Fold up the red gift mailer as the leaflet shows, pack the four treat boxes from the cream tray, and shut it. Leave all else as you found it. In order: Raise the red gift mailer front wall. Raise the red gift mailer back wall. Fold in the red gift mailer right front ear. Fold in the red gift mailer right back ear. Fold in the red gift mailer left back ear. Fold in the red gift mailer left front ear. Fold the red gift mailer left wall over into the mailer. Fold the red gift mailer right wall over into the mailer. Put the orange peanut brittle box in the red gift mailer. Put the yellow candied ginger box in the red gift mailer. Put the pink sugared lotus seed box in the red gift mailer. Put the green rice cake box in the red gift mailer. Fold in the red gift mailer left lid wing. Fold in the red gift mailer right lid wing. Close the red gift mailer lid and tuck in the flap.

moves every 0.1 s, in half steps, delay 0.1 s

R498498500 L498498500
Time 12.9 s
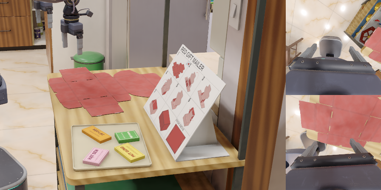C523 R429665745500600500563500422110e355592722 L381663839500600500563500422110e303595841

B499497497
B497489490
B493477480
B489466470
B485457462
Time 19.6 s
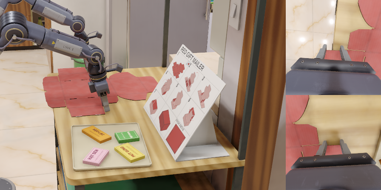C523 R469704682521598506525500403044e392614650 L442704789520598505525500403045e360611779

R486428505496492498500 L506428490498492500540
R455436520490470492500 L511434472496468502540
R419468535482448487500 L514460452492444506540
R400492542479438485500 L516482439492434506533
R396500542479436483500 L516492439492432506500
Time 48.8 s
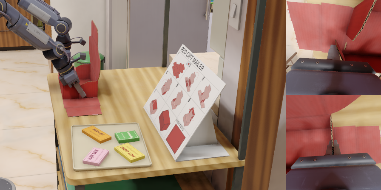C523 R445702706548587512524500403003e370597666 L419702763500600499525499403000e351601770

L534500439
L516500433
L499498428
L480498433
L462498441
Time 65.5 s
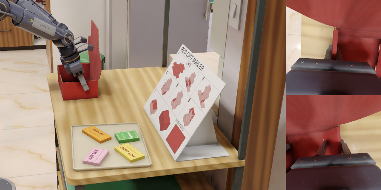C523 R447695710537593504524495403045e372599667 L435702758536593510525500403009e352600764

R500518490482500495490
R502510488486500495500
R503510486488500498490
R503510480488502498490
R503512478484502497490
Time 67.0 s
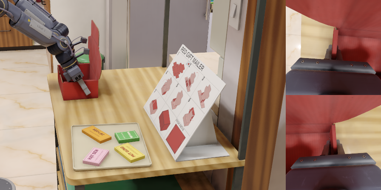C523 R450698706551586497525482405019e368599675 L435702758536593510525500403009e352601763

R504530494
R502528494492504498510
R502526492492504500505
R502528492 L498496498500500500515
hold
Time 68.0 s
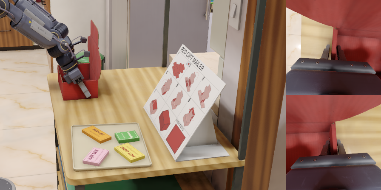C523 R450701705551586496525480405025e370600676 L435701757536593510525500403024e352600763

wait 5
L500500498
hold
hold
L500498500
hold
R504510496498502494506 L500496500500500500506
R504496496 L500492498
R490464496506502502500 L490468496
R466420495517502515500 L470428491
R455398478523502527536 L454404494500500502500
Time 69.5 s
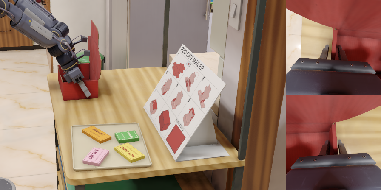C523 R449699705549587496525482405031e369599673 L435699757536593510525500403030e350600764

R464408449517502533500 L448404510500500506500
R487436419509504534500 L449426538498500512514
R508462394501508536500 L446446568495500518500
R514484382499520530500 L443462584493500522500
R508500388501540520500 L443466590493500524500
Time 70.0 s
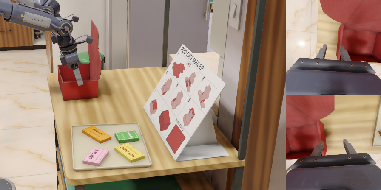C523 R444679689523597505523500403067e366595650 L422677764529595508525500403044e333593771

R502508396501554514500 L441464592495500524500
R499512404502558512500 L441464592495500524500
R501512404502558510500 L441464594493498524500
R501512406502558508500 L441464592493498524500
R499512410502558508500 L454472568495500520500
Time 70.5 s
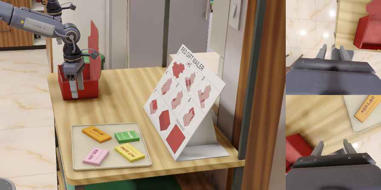C523 R445681662510600500477503403067e367596645 L407668788509600502525500403044e325593778

R497512410504558508500 L477486533
R499512412504556508500
R499512418502552508500 L498500500
R500508440502538506500
R497504462500524504500
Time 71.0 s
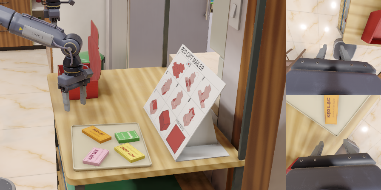C523 R445684639502600500432501427067e370598641 L401664797500600500525500403044e325593780

R499500480500514502500
hold
R498500498
hold
hold
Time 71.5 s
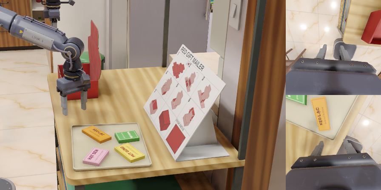C523 R445685633500600500423500436067e372599641 L401664797500600500525500403044e325593780

hold
B501499500
B506492501
B516481504
B525469506
B529465506
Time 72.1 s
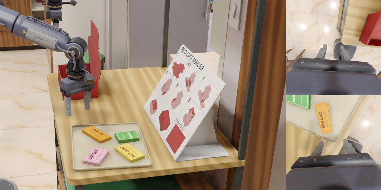C523 R451685631500600500424500435067e376599638 L405664794500600500526500403044e329593777

B527467506
B519476505
B509488503
hold
R494494506
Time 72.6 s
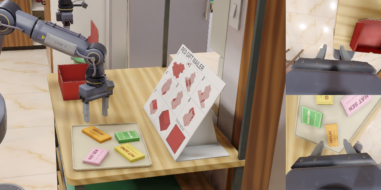C523 R465686622500600501425500434067e391599628 L417664785500600500528500404044e341593767

hold
hold
hold
hold
hold
R500528502
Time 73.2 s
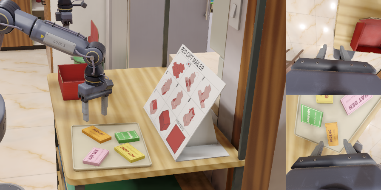C523 R464685623500600500425500434067e391599628 L417664786500600500528500404044e341593767

R502556502
R502564502500498500500
R502556502
R500546502
R498534500500500498460
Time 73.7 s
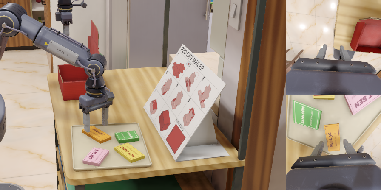C523 R465698624500600500425500433067e396602629 L417664786500600500528500404044e341593767

R498522500500500500460
R498508500500500500460
R500500500500500500460
R498498500500500500490
R498498500500500500490
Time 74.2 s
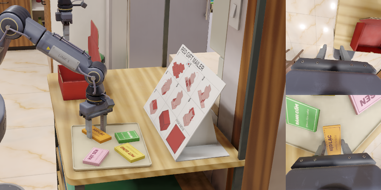C523 R465703624500600500425500433049e398604630 L417664786500600500528500404044e341593767

R498498500500500498490
hold
hold
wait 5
R491466518500490500500
R483436539500478500500
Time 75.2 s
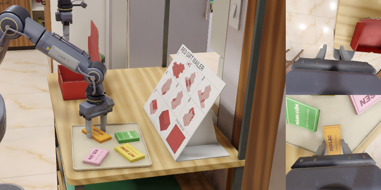C523 R465703624500600500425500433049e398603630 L417664786500600500528500404044e341593767

R467424569500462500500
R457436592500450500500
R448448610500444500500
R446460618500444502500
R448470618500446502500
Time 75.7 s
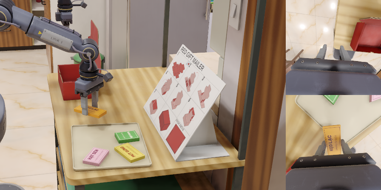C523 R457687643501600500454501411049e386596631 L417664786500600500528500404044e341593767

R446474620500446500500
R448476618500448500500
R450478622500452500500
R457484627500462500500
R463490629502474500500
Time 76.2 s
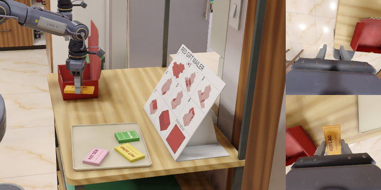C523 R443680675500600500500500400049e381593636 L417664786500600500528500404044e341593767

R469494631502484502500
R473496629502488500500
R473498629500490500500
R473498627500490500500
R475498627502490500500
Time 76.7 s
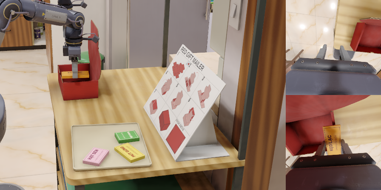C523 R436679710500600499517499401049e386596654 L417664786500600500528500404044e341593767

R476502623502490500500
R480524605502492498500
R491552574502494498500
R501580540
R508592512
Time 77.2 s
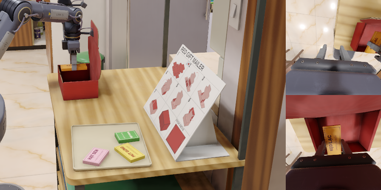C523 R431684739500600500525500403049e389606675 L417664786500600500528500404044e341593767

R506584498
R504562496500500500510
R500534496
R500512496
hold
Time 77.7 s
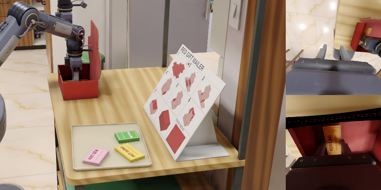C523 R432703741500600500525500403049e394612681 L417664786500600500528500404044e341593767

hold
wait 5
R498500496
hold
R500498496
hold
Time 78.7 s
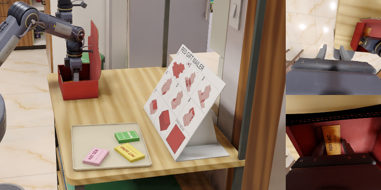C523 R432703741500600500525500403059e394612681 L417664786500600500528500404044e341593767

hold
R496460498
R494420496
R488390492
R489388482500502500513
R500420442500506500500
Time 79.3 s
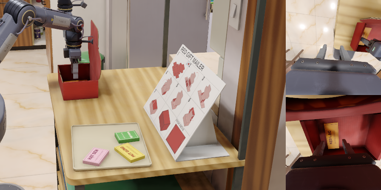C523 R431689740500600500525500403059e391607677 L417664786500600500528500404044e341593767

R514464400500508500500
R520490377500510500500
R523498373500510500500
R523500371500510500500
R523500373500510500500
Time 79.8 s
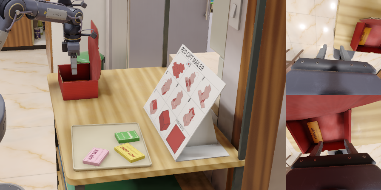C523 R434678715500600501518500402072e386597657 L417664786500600500528500404044e341593767

R523502373498512500500
R525502371498512500500
R533502375500516500500
R540504381500522500500
R552508384498528500500
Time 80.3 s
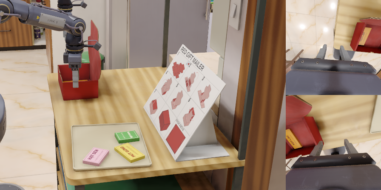C523 R441679682500600501507501400072e382593638 L417664786500600500528500404044e341593767

R560510390498534500500
R566512388500538500500
R566512392500536500500
R566512392498536500500
R566510392500536500500
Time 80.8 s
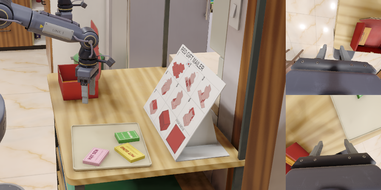C523 R458682652500600500476500403072e387596632 L417664786500600500528500404044e341593767

R566512390500538500500
R566512392500536498500
R566512390498536498500
R566510390498538498500
R564510394500536500500
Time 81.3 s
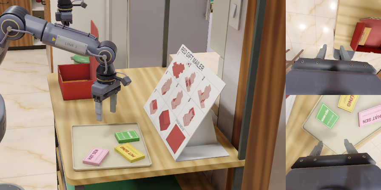C523 R476685623500600500445500416072e400605629 L417664786500600500528500404044e341593767

R566512392500536500500
R559512404500532498500
R551508416498528498500
R536504439498520498500
R521502467500512498500
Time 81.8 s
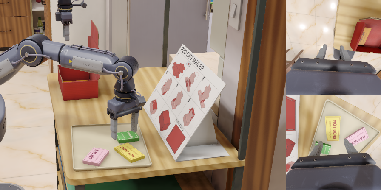C523 R492689597499600500422500437072e417627620 L417664786500600500528500404044e341593767

R508498486500506498500
hold
hold
hold
hold
hold
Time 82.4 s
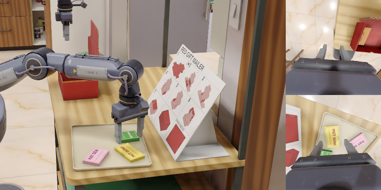C523 R495689592500600500419500442072e421634617 L417664786500600500528500404044e341593767

R496498504
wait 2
R498498500
hold
R498504502
R498532504
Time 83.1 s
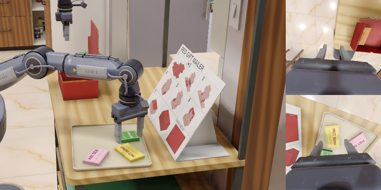C523 R495689592500600500419500442072e420633618 L417664786500600500528500404044e341593767

R500558506
R498562506
R498548504500500500460
R498524502500500500460
R498510500500500500460
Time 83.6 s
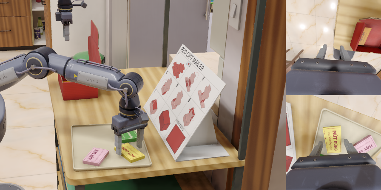C523 R495701593500600500419500442072e421634618 L417664786500600500528500404044e341593767

hold
R498498500500500500460
R498498500500500500490
R498498500500502500490
R498498500500500500490
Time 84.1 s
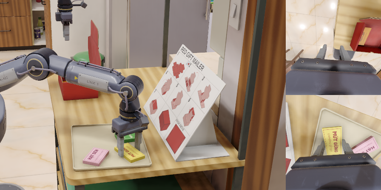C523 R495703593500600500419500442055e421635618 L417664786500600500528500404044e341593767

hold
hold
hold
hold
R487470516500494498500
R475444537500486498500
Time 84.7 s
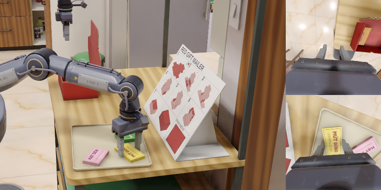C523 R495703593500600500419500442055e421635618 L417664786500600500528500404044e341593767

R458436567500476500500
R443450588500466502500
R436458598500460500500
R432460604500460500500
R430468604500462502500
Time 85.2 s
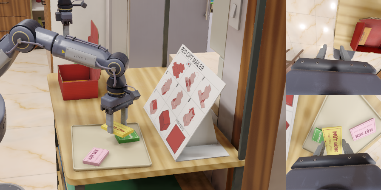C523 R482689614501600500438501421055e409613626 L417664786500600500528500404044e341593767

R432476604500464502500
R432480606500466500500
R432482606500466500500
R430484606500466502500
R432486604500468502500
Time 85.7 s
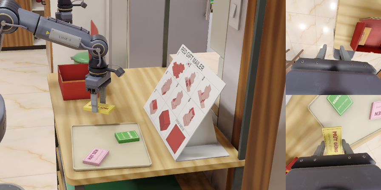C523 R465683642501600500467500406055e392599631 L417664786500600500528500404044e341593767

R432486604502468500500
R432486604502466500500
R434486604500466500500
R438488606500470502500
R446488610500472502500
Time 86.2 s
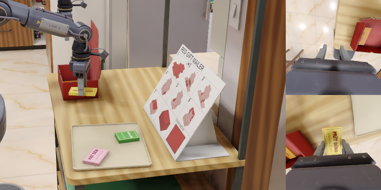C523 R447680670501600500497500400055e383594634 L417664786500600500528500404044e341593767

R456490616500474500500
R468494617500480500500
R476496623502482500500
R482498621502484500500e519516577
R482504617502486500500
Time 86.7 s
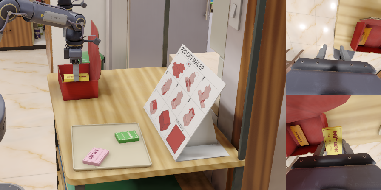C523 R438679701500600500517500402055e385595647 L417664786500600500528500404044e341593767

R487530594500488500500
R496560562502492500500
R505584528
R508590508
R506578498
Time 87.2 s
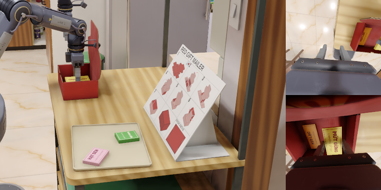C523 R437693720499600500525500403055e391601664 L417664786500600500528500404044e341593767

R502556498500500498510
R498530496
R498510498
hold
hold
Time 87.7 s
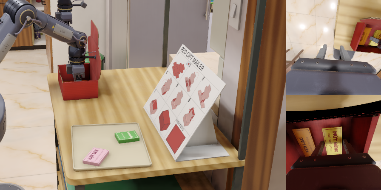C523 R437703720500600500525500403065e394605667 L417664786500600500528500404044e341593767

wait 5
R500500494
hold
hold
hold
R496460498
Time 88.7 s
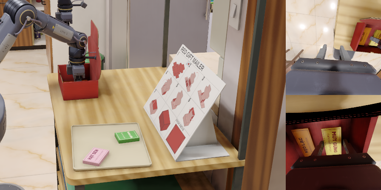C523 R438703719500600500525500403065e394605667 L417664786500600500528500404044e341593767

R494418498
R488388494
R487386480500498500507
R498422440500494502500
R512462398500488502500
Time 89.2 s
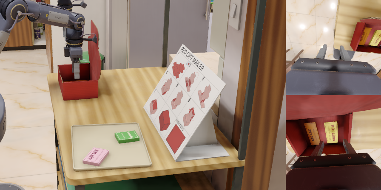C523 R436681716501600500526500403065e388599660 L416664786500600500528500404044e341593767

R519492375500486500500
R519500371500486500500
R519504371498486500500
R523506373498482500500
R527508375500478500500
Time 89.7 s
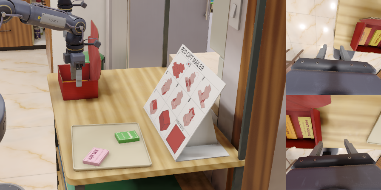C523 R441679684500600500538500408072e383594640 L417664786500600500528500404044e341593767

R531510375500474500500
R533510375500470500500
R535510375498468500500
R535512375498466500500
R534512377498466500500
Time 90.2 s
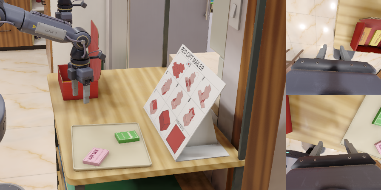C523 R449682650500600500561501421072e381594626 L417664786500600500528500404044e341593767

R535512375500468498500
R534512377500468498500
R535512375500468500500
R534512379498468500500
R534512379498468498500
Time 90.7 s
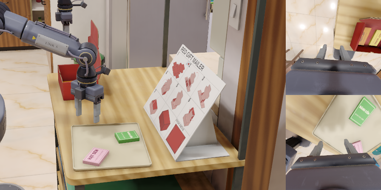C523 R459686617499600501582501442072e385598619 L417664786500600500528500404044e341593767

R534510379500468498500
R530510389500470500500
R525510405498474500500
R518506435498482498500
R509502462498490498500
